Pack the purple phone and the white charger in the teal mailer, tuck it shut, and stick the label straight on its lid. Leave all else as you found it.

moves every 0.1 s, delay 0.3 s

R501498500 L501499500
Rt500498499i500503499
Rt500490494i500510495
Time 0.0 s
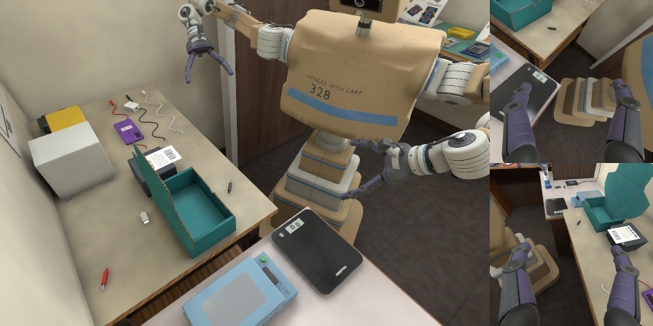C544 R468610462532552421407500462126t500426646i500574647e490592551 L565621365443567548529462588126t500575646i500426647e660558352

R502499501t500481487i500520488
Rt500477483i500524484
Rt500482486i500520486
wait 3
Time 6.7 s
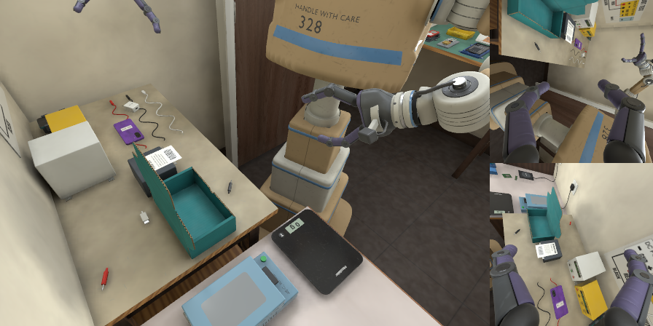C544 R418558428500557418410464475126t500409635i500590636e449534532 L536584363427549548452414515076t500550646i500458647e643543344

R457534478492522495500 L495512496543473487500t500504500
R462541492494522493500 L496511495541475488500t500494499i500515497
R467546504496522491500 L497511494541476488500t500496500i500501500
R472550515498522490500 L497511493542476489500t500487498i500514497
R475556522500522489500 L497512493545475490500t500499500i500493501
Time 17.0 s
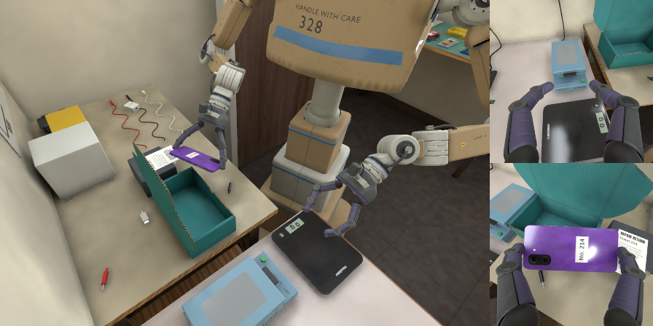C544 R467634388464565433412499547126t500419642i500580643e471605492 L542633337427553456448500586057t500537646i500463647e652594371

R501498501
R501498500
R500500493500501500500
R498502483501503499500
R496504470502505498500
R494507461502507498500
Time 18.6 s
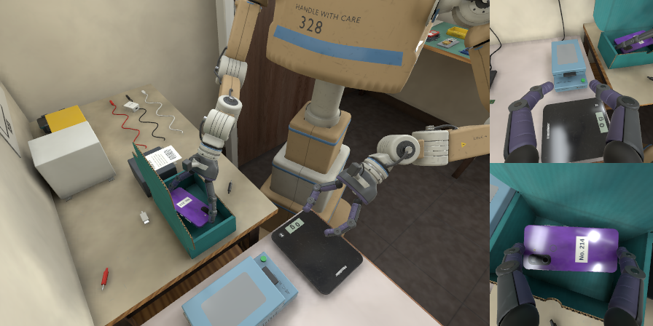C544 R461655360464580452420500560126t500419642i500580643e488604457 L542633337427553456448500586057t500537646i500463647e652594371

R500507502503500497500
R500503502
hold
hold
R500498501
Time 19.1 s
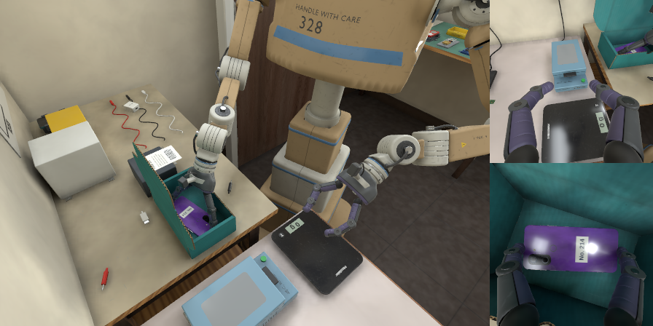C544 R461664360471587460420500560126t500419642i500580643e491601449 L542633337427553456448500586057t500537646i500463647e652594371

Rt500527508i500455509
R500495501t500509504i500485506
R500491502499500501500t500499499i500501499
R500484503496500503500t500497498i500503498
R501476504493500506500t500501500i500500499
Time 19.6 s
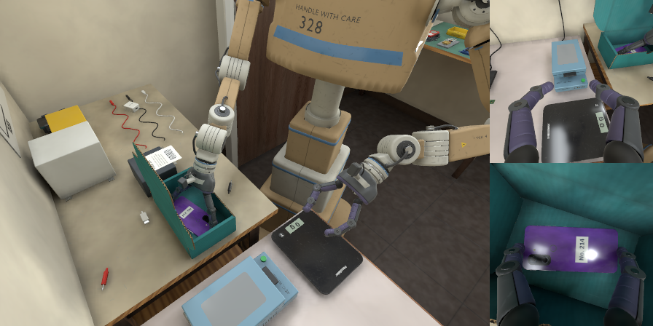C544 R461664360471587460420500560126t500418642i500580643e491600449 L542633337427553456449500586057t500537646i500463647e652594371

R503469505490500508500t500497498i500501499
R505464505487500510500t500499500i500499501e487508524
R506464506486500511500t500500501
R507468506487500510500t500502502
R506475506490500508500t500503501
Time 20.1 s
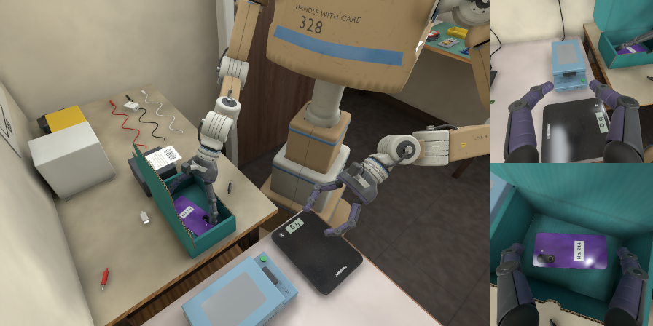C544 R462653360464579451420500560126t500416640i500582641e489604456 L542633337427553456449500586057t500537646i500463647e652594371

R504483505493500506500
R502491503
hold
R500498501
hold
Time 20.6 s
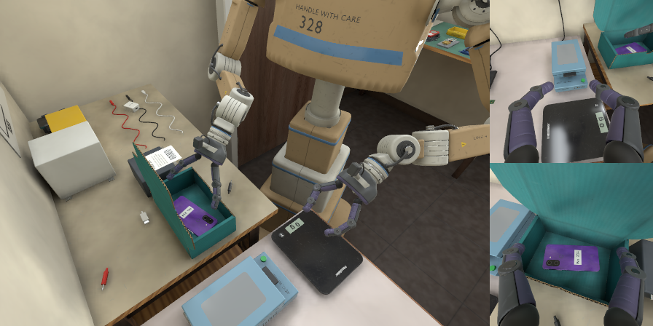C544 R464640362454563437419500559126t500418642i500581642e482605464 L542633337427553456449500586057t500537646i500463647e652594371

hold
hold
R499499502
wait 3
B501499497
B503498487
B505495473
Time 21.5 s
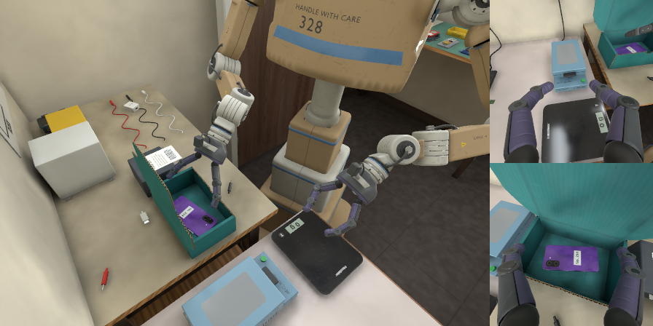C544 R464639363454563437420500559126t500418641i500581642e481605464 L542633337427553456449500586057t500537646i500463647e652594371

B508493458
B510490446
B512488437
B513487428
B514486423
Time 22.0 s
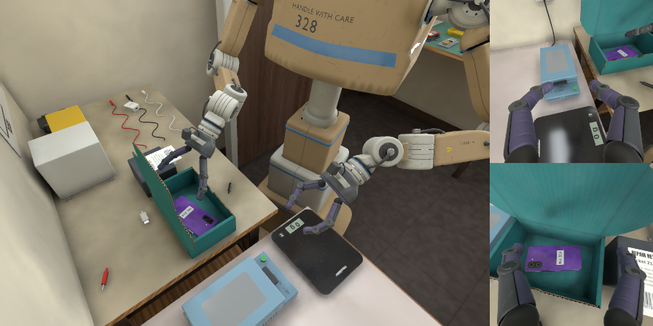C544 R452639372448563442425500566126t500418641i500581642e479605470 L528633339424553463457500590057t500537646i500463647e643594364

B514486422
B514486424
B513488432
B512489440
B510491449
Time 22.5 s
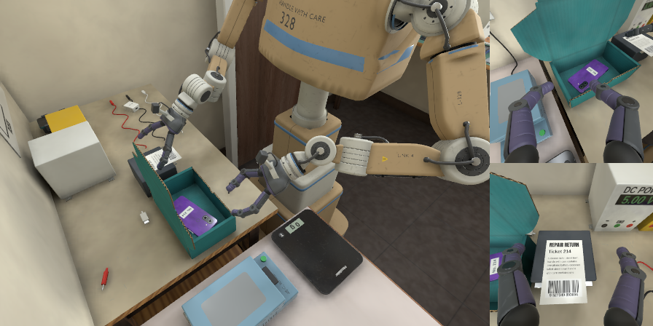C544 R424640404435563457445500584126t500418641i500581642e476605491 L489633352417553484482500598057t500537646i500463647e608594347

B507493461
R501498501 B504496476
hold
hold
hold
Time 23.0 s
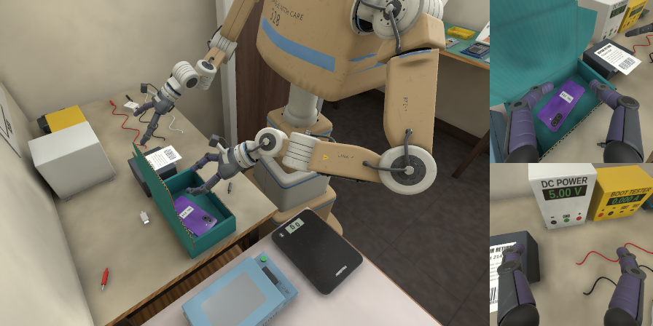C544 R410640430428563470462500592126t500418641i500581642e478605508 L464633368415553500500500600057t500537646i500463647e578594340

hold
hold
hold
hold
R500499504500501500500t500507504i500492504
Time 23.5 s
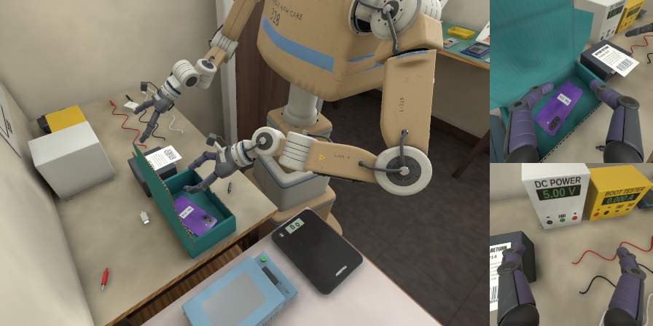C544 R410639431428563471462500593126t500418641i500581642e478605509 L464633368415553501501500600057t500537646i500463647e575594340

R498499509500503500500t500510505i500488504
R496499514500505500500t500510504i500488504
R494499519500507501500t500508502i500490502
R493499521500508501500t500505500i500487500
R493499523500509501500t500504500i500488500
R492499524500509501500t500509500i500489500
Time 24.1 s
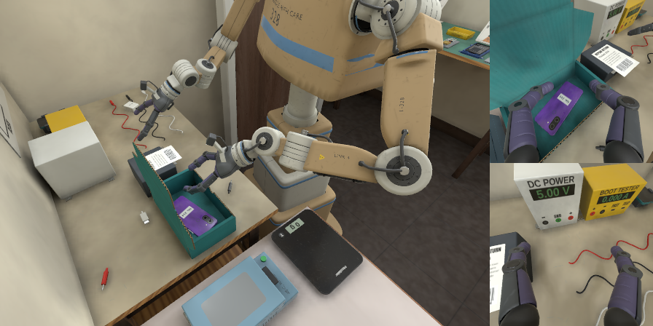C544 R409640434427563473466500594126t500427646i500571646e478605510 L464633368415553501501500600057t500537646i500463647e575594340

R492500524500509501500t500509500i500489500e494497505
R492500524500509500500t500509500i500488500
R492500524500509500500t500507500i500489500
R493500524500509501500t500507500i500488500
R493500523501508501500t500508500i500490500
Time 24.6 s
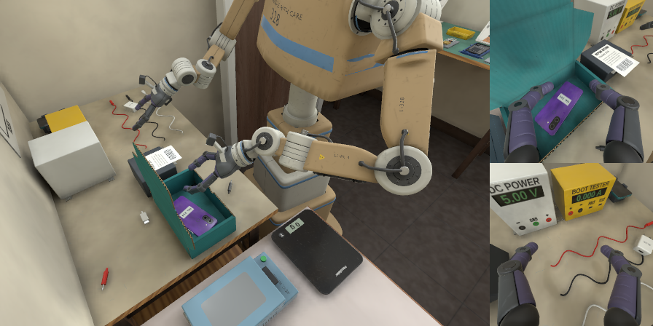C544 R404640446423562485481500598099t500439647i500554647e476604513 L464633368415553501501500600057t500537646i500463647e575594340

R493499522501508500500t500508500i500495500
R492499523500509500500t500509500i500496500
R492499524500510501500t500509500i500498500e495496502
R492500524500509501500t500509500e494496502
R491499524500509501500t500502499i500493499
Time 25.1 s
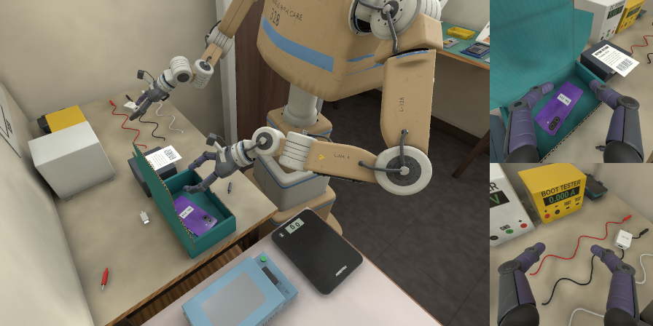C544 R400640458421561497495500600072t500451646i500539647e474603515 L464633368415553501501500600057t500537646i500463647e575594340

R492500524500509500500t500512498i500478495
R492499523501509501500t500505499i500493499
R493499522501508501500t500501500i500507501
R493500522500508501500t500496501
R493503523500509500500
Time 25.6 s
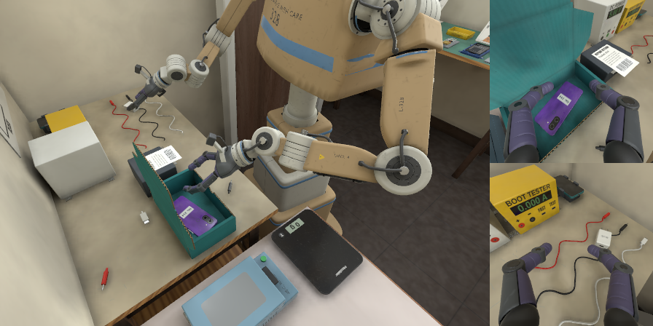C544 R395641469421560508510500599057t500460646i500534646e472602517 L464633368415553501501500600057t500537646i500463647e575594340

R493507522500509500500
R494510520500508501500i500501500
R494513519500507501500e502501499
R494514518500507500500
R494514518500506500500
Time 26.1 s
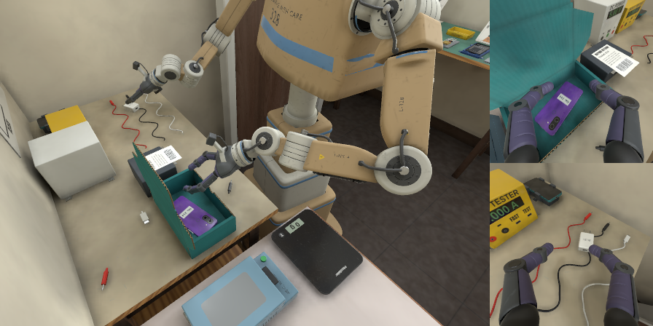C544 R390643482423560522527500596057t500463646i500537647e472602517 L464633368415553501501500600057t500537646i500463647e575594340

R496513516500505500500
R497509512500504501500
R498505508500503501500
R500502504
hold
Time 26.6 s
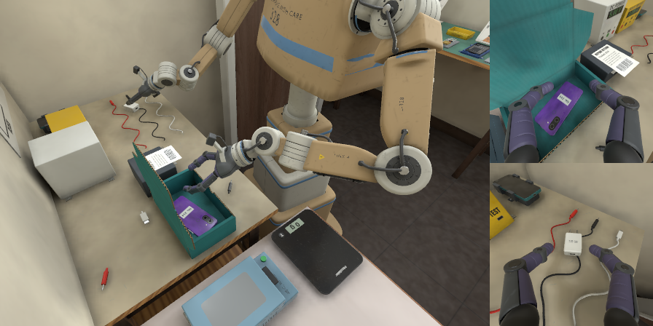C544 R386651491426559531538500593058t500463646i500537647e473603516 L464633368415553501501500600057t500537646i500463647e575594340

hold
R501498501
R500499501
R497503502
R494507503
R491513504
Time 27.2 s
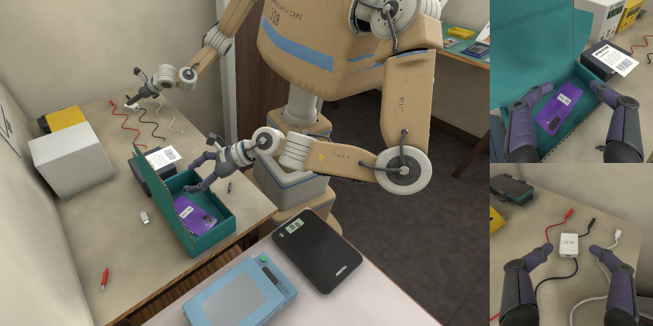C544 R385652493426559533540500591058t500463646i500537647e474603515 L464633368415553501501500600057t500537646i500463647e575594340

R489518504499500500500
R490518504
R492515503
R495510503
R498505502
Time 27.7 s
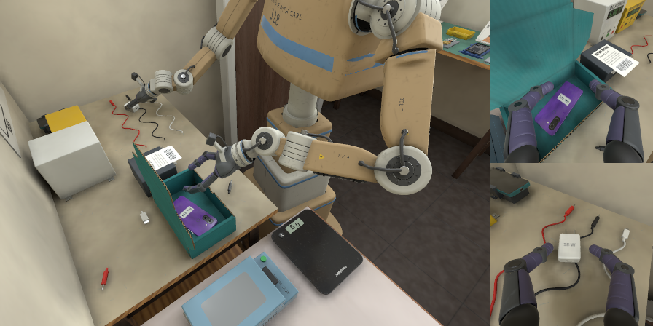C544 R381659495426559533541500591058t500463646i500537647e473602511 L464633368415553501501500600057t500537646i500463647e575594340

hold
hold
hold
Rt500505500i500495500
hold
Rt500505500i500495500
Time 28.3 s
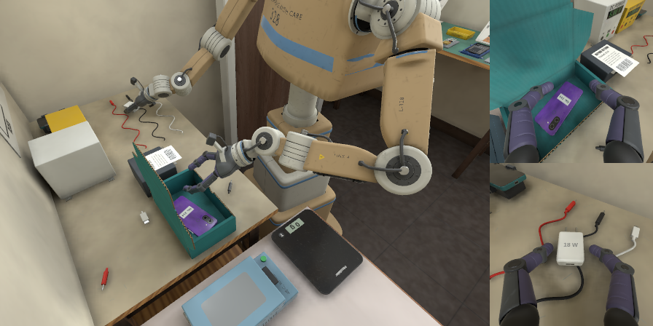C544 R378663495426559533541500591058t500463646i500537647e472601507 L464633368415553501501500600057t500537646i500463647e575594340

Rt500505500i500495500
Rt500505500i500495500
Rt500505500i500495500
Rt500505500i500495500
Rt500505500i500495500
Rt500501500i500499500
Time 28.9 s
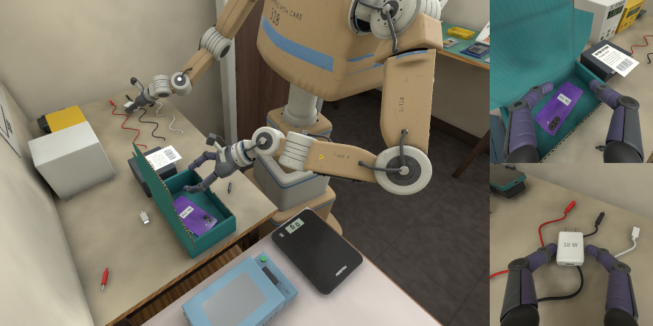C544 R378664495426559533541500591043t500470646i500530647e472601507 L464633368415553501501500600057t500537646i500463647e575594340

Rt500512496i500481494
Rt500524490i500464484
Rt500533484i500454474
hold
Rt500532485i500454475
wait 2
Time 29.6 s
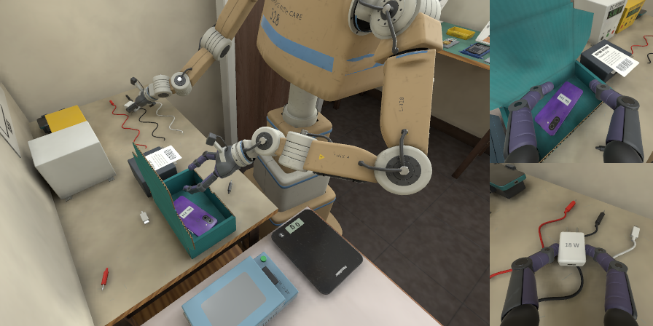C544 R378664495426559533541500591033t500476645i500525646e472601507 L464633368415553501501500600057t500537646i500463647e575594340

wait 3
R501497501
R501495501
R501490501
R502484501500499500500
R503478499500495500500e501503523
R504473497500491501500e503503532
R506472496500487501500
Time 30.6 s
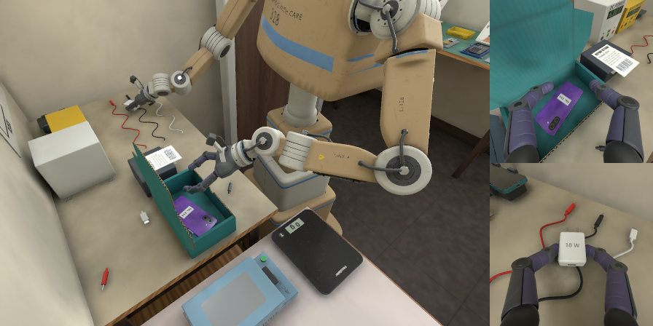C544 R378661495426559533540500591033t500476645i500526646e472602508 L464633368415553501501500600057t500537646i500463647e575594340

R508472495500484501500
R510474492500482501500
R513476488499481502500
R519480480499480502500
R524485474500480502500e512499523
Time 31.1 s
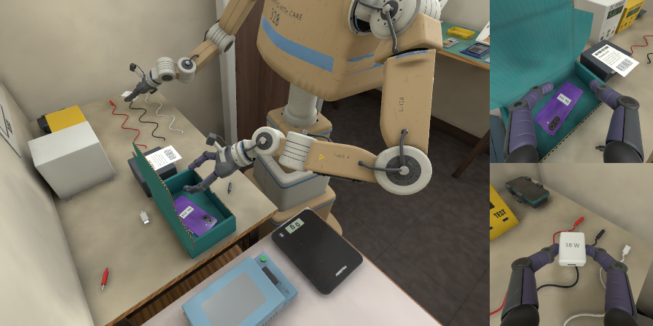C544 R381648493421558517521500598033t500476645i500526646e475603525 L464633368415553501501500600057t500537646i500463647e575594340

R527490471500481501500e510498519
R527493470499481501500e509499515
R529493468499481501500e509500513
R529492467499481501500e507499511
R530492466500480501500e505498510
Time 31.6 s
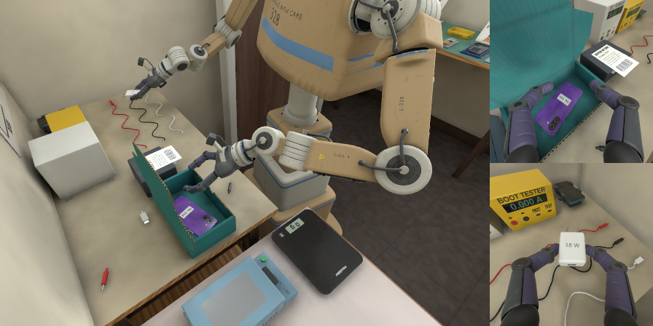C544 R392641480418557488486501599033t500476645i500526646e481603539 L464633368415553501501500600057t500537646i500463647e575594340

R530492466500479502500e502497508
R529494468499480501500e500497507
R528493469499481501500e498496505
R528493469499481501500e496496502
R529492467499480501500e493496500
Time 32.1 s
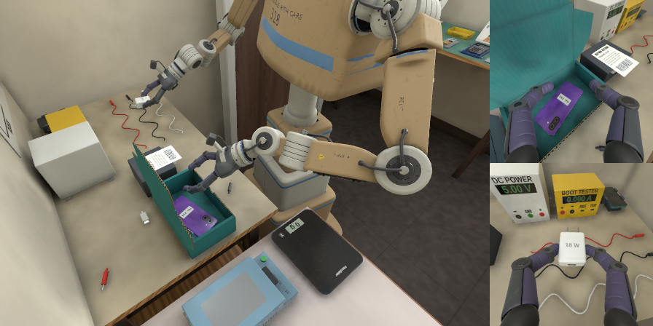C544 R408637463426555461453501588033t500476645i500526646e484602545 L464633368415553501501500600057t500537646i500463647e575594340

R527493469500482501500e491497498
R524493472500483501500e491497496
R519495478499487500500e492498496
R513496486499491500500e494498497
R507498493500495500500
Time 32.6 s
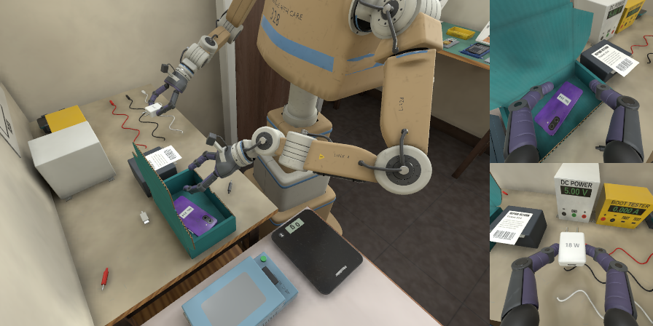C544 R423634446442553439427500569033t500476645i500526646e482601546 L464633368415553501501500600057t500537646i500463647e575594340

R502498498500498500500
hold
hold
B500500501
B500500509
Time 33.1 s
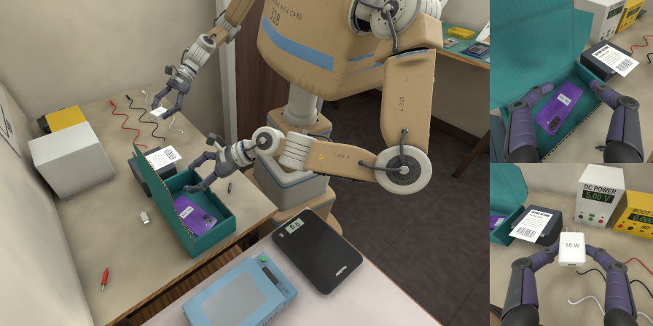C544 R427633441449553432420500560033t500476645i500526646e480600545 L464633368415553501501500600057t500537646i500463647e575594340

B500501525
B500502543
B500503557
B500503565
B500503567
B500502562
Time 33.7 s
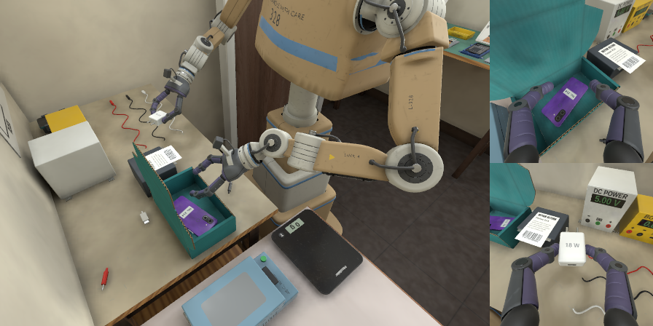C544 R429633432454553429416500555033t500476645i500526646e474600539 L470633363415553495494500600057t500537646i500463647e583594342

B500502550
B500502536
B500501518
hold
hold
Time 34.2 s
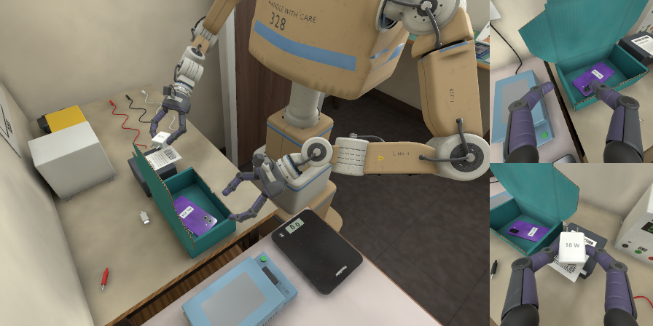C544 R437633405470553421406500535033t500476645i500526646e459600520 L493633346418553477473500596057t500537646i500463647e608594350

B500500500
R501503500e515515497 L500503501e501518515
R501510500e532532493 L501510501e502538533
R502515501e540541490 L502515501e500548543
R501513502e538535487 L502513500e496542543
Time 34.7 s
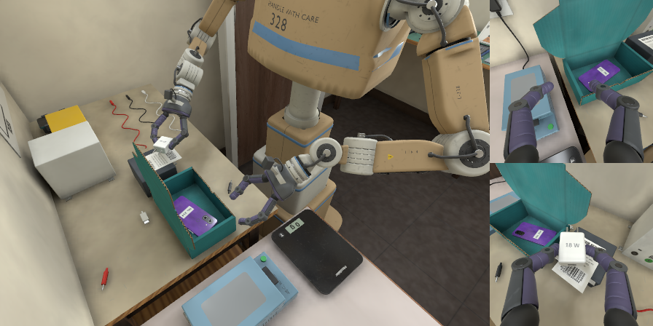C544 R439633402473553420405500532033t500476645i500526646e457600517 L496633344419553474470500595057t500537646i500463647e611594352

Re533524485 L501507500e492530539
Ri500454474 Le493515525
hold
R500499500
hold
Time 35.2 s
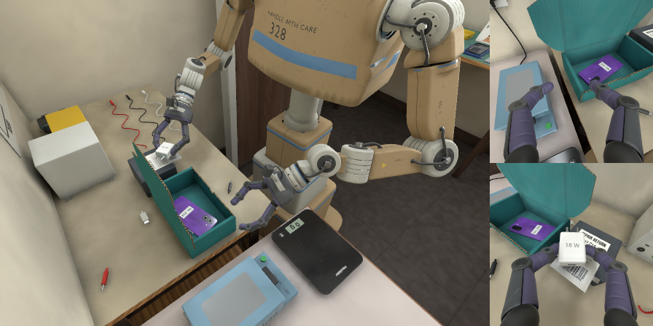C544 R439639402473553419405500532033t500476645i500526646e475616513 L497639344419553474470500595057t500537646i500463647e610613371

R501499500 Lt500495500i500505500
R505498494 L499497498500501500500t500488500i500512500
R509498486501499500500 L498496495500502501500t500488500i500512500
R516498473501498500500 L495494489500505502500t500496500i500504500
R523499462501497500500 L493492486500507502500t500492498i500512497
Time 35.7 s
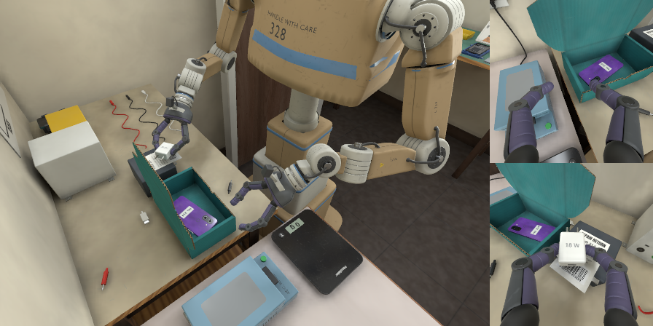C544 R439639401473553420405500532033t500476645i500526646e476617512 L496639344419553474470500595056t500537646i500464647e609614374

R528499455502496500500 L492491483500508502500t500496500i500504500
R529498453502496499500 L492491482500508502500t500490497i500514496
R528498454502496499500 L492491482500508502500t500500501i500499501
R527500456502496499500 L491490483500508502500i500498501
R519506462504497499500 L491489483500508502500
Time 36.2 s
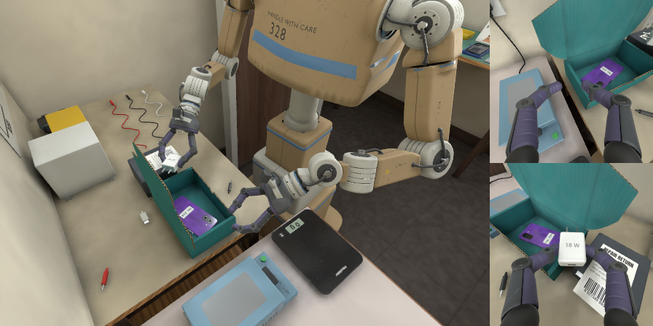C544 R449640386477555420404500528033t500476645i500526646e479618498 L493636338416551481478500598027t500522645i500479645e607611366

R509514470507498499500 L491490483500509502500
R499523480509499498500 L491490483500509502500
R492530489511500497500 L490490484500508502500
R492530495511500497500 L490490484499508502500
R495526497510500497500e492488480 L491490483499508502500
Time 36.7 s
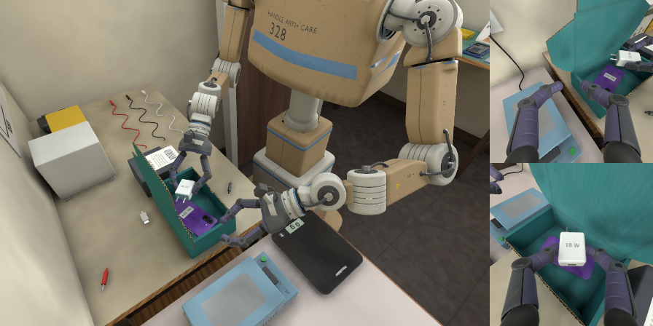C544 R460643364482561423402499522033t500476645i500526646e482615477 L489632329412548494493499600027t500522646i500478646e600605356

R498520499507500498500e493490484 L491490483500508502500
R499513501505500498500 L491490483500508502500
R500507502503500499500 L491491486500507502500
R500502502 L494492489500506501500
L497494494
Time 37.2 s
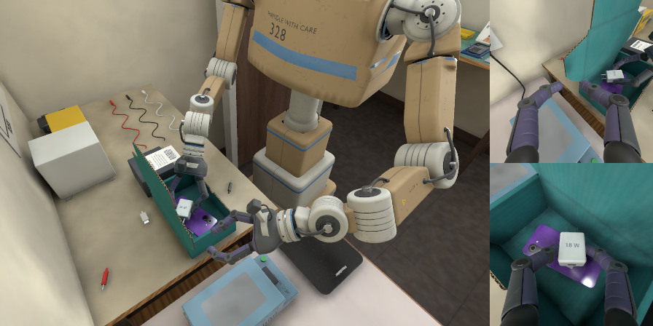C544 R458658360485574434402500522033t500476645i500526646e479610466 L484628319410544507508500600027t500522646i500478646e591597347

Rt500525490i500461481 L499496498
Rt500510497i500484495 L500498501499500500500
R500497502499500500500t500499500i500501500
R501491502497500501500t500497500i500503500
R501484503493500502500t500496500i500504500 L500498502
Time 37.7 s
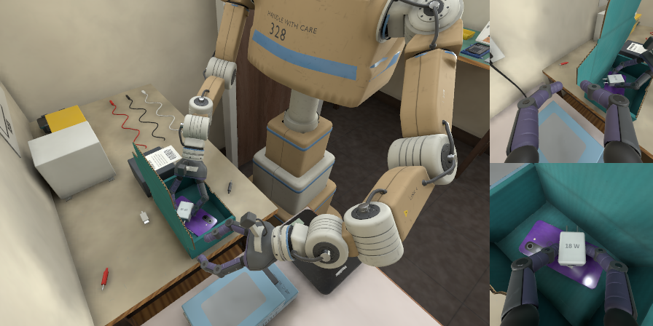C544 R458660360486576436402500522033t500476645i500526646e479609465 L481625314410542515516500599027t500522646i500478646e583588341

R502479504488500503500t500491500i500507500
R503475505484500504500
R505471507483500504500i500504500
R506467509483501504500t500505500i500495500
R503468518484504504500t500502500i500496500
